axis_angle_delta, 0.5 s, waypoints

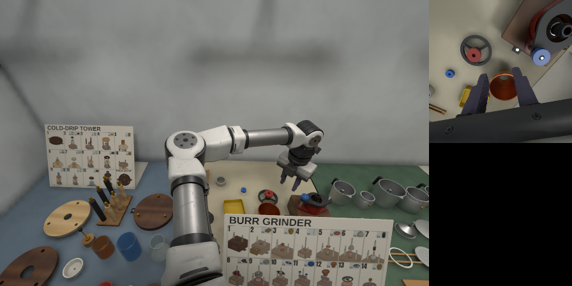R 730 -238 946, 1 0 -100, -69 -73 -1, 36. Base. Camera 257 6 1475, 80 5 -60, 6 -100 0

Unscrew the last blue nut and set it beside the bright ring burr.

position: -3.3 -5.3 0.3; rotation: 0.01 0.02 -1.00 19.5
base: 0.0 0.0 0.0
